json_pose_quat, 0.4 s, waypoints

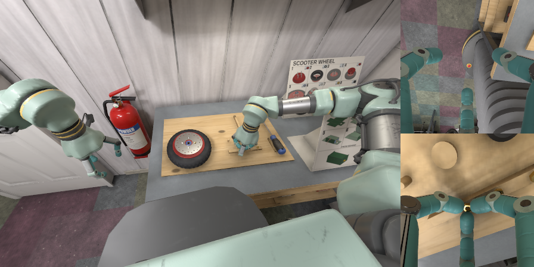R 415 -282 19, 0 0 -100, -91 -43 0, 10, tips 0 -13 132, 11 7 133, -12 6 133. L 393 240 149, 1 0 -100, 54 -84 0, 70, tips 0 43 147, 37 -21 147, -37 -21 147. Base. Head -13 49. Camera 101 -17 560, 63 -14 -76, -22 -98 0
{"right": {"position": [0.415, -0.282, 0.019], "rotation": [0.000, 0.844, -0.536, 0.000], "gripper": 0.010, "thumb": [0.000, -0.013, 0.132], "index": [0.011, 0.007, 0.133], "middle": [-0.012, 0.006, 0.133]}, "left": {"position": [0.393, 0.240, 0.149], "rotation": [0.001, 0.959, 0.282, 0.002], "gripper": 0.070, "thumb": [0.000, 0.043, 0.147], "index": [0.037, -0.021, 0.147], "middle": [-0.037, -0.021, 0.147]}, "base": [0.000, 0.000, 0.000], "head": [-0.220, 0.861]}

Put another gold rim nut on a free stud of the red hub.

{"right": {"gripper": 0.000, "thumb": [0.000, -0.011, 0.131], "index": [0.007, 0.005, 0.131], "middle": [-0.008, 0.004, 0.131]}, "left": {"rotation": [0.002, 0.959, 0.282, 0.002]}}
